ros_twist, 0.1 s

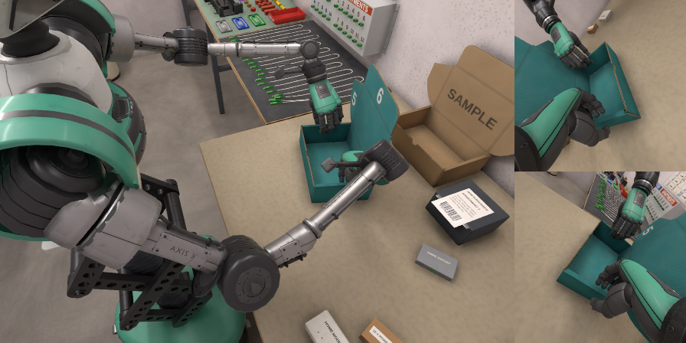R 546 -142 72, -2 -4 -100, 31 95 -4, 26, tips 15 27 124, 21 68 125, 4 68 125, -13 68 122, -28 70 109. L 591 86 74, 14 4 -99, 3 100 4, 26, tips 15 -27 124, 21 -68 125, 4 -68 125, -13 -68 121, -27 -70 109. Base. Camera 189 -517 693, 20 62 -76, 94 -34 -4

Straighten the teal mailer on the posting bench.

right_twist: {linear: {x: 0.000, y: -0.002, z: -0.048}, angular: {x: -0.03, y: -0.02, z: 0.03}}
right_gripper: {position: 0.018}
right_thumb: {thumb_x: 0.000, thumb_y: 0.000, thumb_z: 0.000}
right_index: {index_x: 0.000, index_y: -0.015, index_z: 0.000}
right_middle: {middle_x: 0.000, middle_y: -0.022, middle_z: 0.000}
right_ring: {ring_x: 0.000, ring_y: -0.022, ring_z: 0.000}
right_little: {little_x: 0.000, little_y: -0.023, little_z: 0.000}
left_twist: {linear: {x: 0.000, y: 0.002, z: -0.055}, angular: {x: 0.00, y: 0.00, z: 0.00}}
left_gripper: {position: 0.021}
left_thumb: {thumb_x: 0.000, thumb_y: -0.011, thumb_z: 0.000}
left_index: {index_x: 0.000, index_y: 0.016, index_z: 0.000}
left_middle: {middle_x: 0.000, middle_y: 0.023, middle_z: 0.000}
left_ring: {ring_x: 0.000, ring_y: 0.025, ring_z: 0.000}
left_little: {little_x: 0.001, little_y: 0.032, little_z: 0.000}
cmd_vel: {linear: {x: 0.000, y: 0.000}, angular: {z: 0.00}}
